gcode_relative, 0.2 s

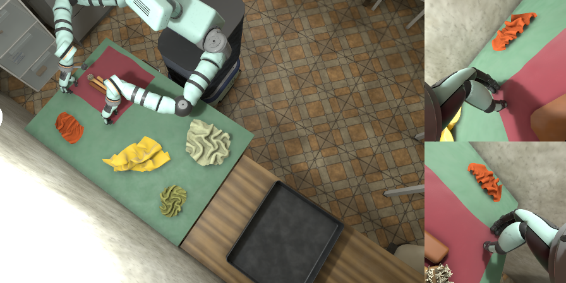R 676 -268 13, 0 0 -100, 100 1 0, 25, tips 13 20 104, 18 58 105, 3 58 105. L 677 -16 14, 0 0 -100, -100 -1 0, 26, tips 13 -20 105, 18 -58 106, 4 -59 105. Base. Camera 755 624 1245, -19 -15 -97, -58 82 -1

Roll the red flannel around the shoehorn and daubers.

T1 G91 G1 X0.0 Y0.0 Z0.0 A0.0 B0.0 C0.0 S25.6
T2 G91 G1 X0.0 Y-0.1 Z-0.7 A0.0 B0.0 C0.0 S26.6
T2 M100 (index) 0.1 -1.5 0.0
